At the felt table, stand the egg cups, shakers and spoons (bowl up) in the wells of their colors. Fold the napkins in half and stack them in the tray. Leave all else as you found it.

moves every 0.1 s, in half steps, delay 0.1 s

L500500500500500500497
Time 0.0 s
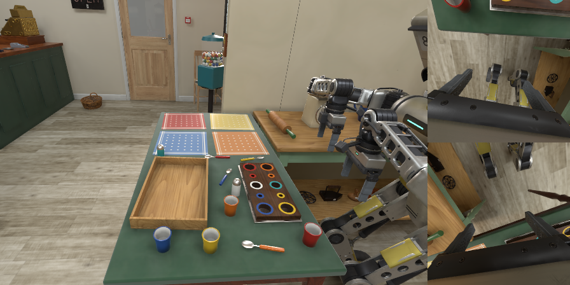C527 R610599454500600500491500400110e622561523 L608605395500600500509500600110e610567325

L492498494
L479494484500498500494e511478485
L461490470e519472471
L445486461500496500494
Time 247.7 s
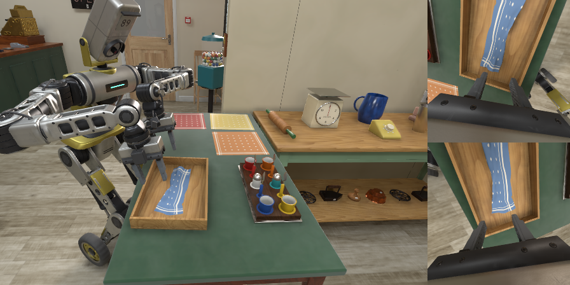C527 R459606393521598501598479501056e377564384 L460606439521598500402521499049e467555509

R532548507499500522500 L540548498499500522500
R524554504500500520500 L531556498498500519500
R516560503500500515500 L524560500498498514500
R510558502 L513556499499498508500
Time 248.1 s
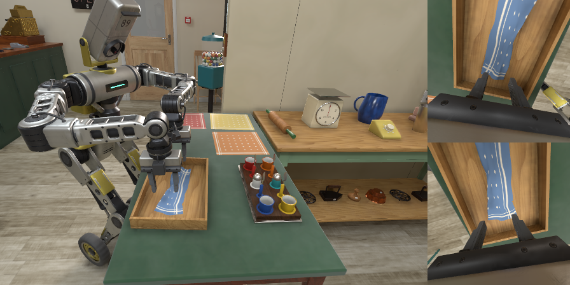C527 R465616395504600501600496501056e392566389 L468617439504600500400504499045e469564511

R504550502499500502500 L507548499501500503500
R502538501 L503538499
R502526501 L500526500500500500500
R500512500 L500514500
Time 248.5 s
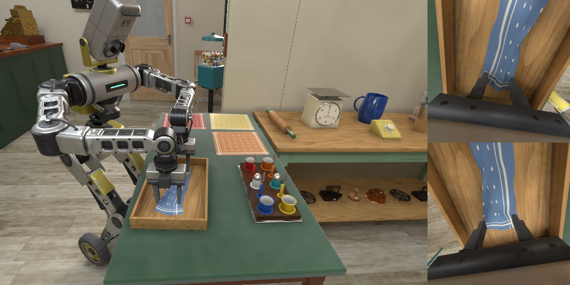C527 R467627395500600501600500501056e395571391 L470627439500600500400500499045e468570511

R500504500
hold
L500498500500500500497
hold
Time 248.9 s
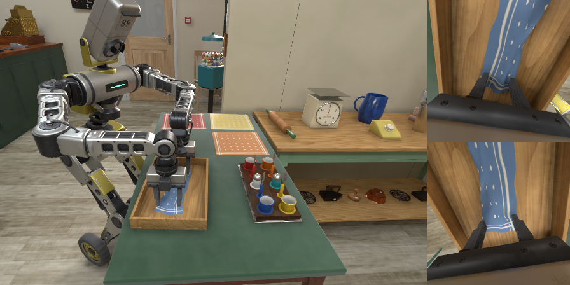C527 R467629395500600501600500501056e395571391 L471629439500600500400500499045e468571511

hold
R500498500
hold
hold
L500500500500500500503
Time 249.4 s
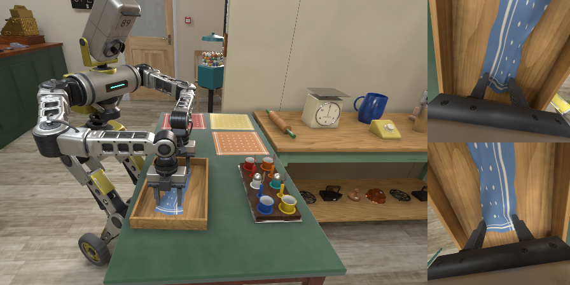C527 R467629395500600501600500501056e395571391 L471629439500600500400500499042e468571511

hold
hold
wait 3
R500502500
R500504500
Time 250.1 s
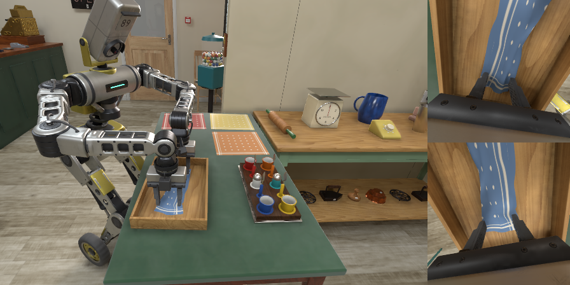C527 R467629395500600501600500501056e395571391 L471629439500600500400500499045e468571511

R500506500 L500502500
R500506500
R500504500
R500504500
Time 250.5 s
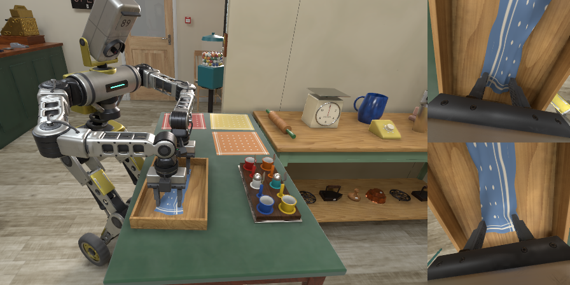C527 R467630395500600501600500501056e395572391 L471629439500600500400500499045e468571511

R500504500 L500502500
R500506500
R500506500
R500506500 L500502500
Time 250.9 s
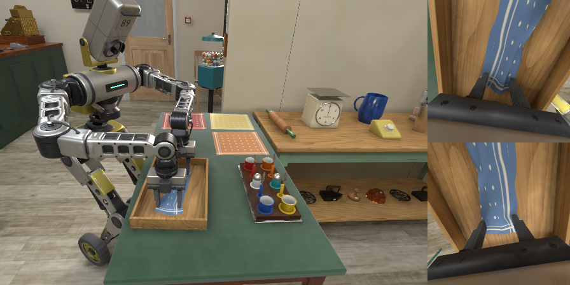C527 R467631395500600501600500501056e395572392 L471629439500600500400500499045e468571511

hold
hold
R500504500 L500502500500500500497
hold
L500502500
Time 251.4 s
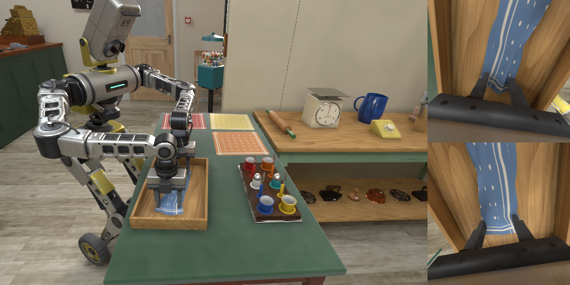C527 R467631395500600500600500501056e395572392 L470630439500600500400500499042e468571511

hold
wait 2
L500500500500500500503
hold
hold
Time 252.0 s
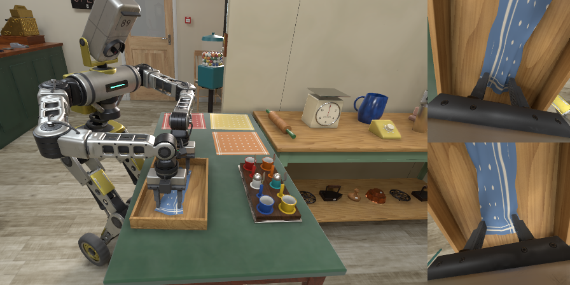C527 R467631395500600500600500501056e395572392 L470630439500600500400500499045e468571511

L503500499500500500497
hold
hold
hold
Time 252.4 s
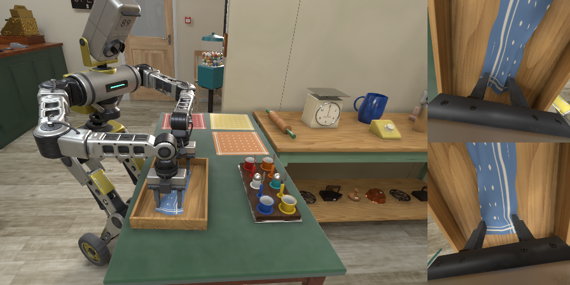C527 R467631395500600500600500501056e395572392 L471630439500600500400500499042e468571511

L498506499
L498510499
L500506500500500500503
R500506500
L502502501500500500497
